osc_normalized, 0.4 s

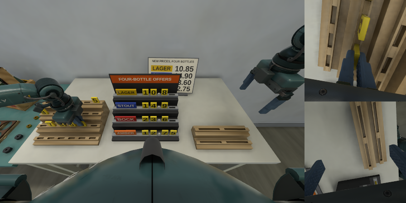R 387 -372 245, 1 -1 -100, -100 0 -1, 110. L 379 339 85, 1 0 -100, 100 0 1, 7. Base. Head 0 48. Camera 108 0 531, 67 0 -74, 0 -100 0

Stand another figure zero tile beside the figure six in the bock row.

[0.000, 0.000, 0.000, 0.000, 0.000, 0.000, -1.00, 0.000, -0.005, 0.178, 0.000, 0.000, 0.000, 1.00, 0.000, 0.000, 0.000, 0.000, 0.000]
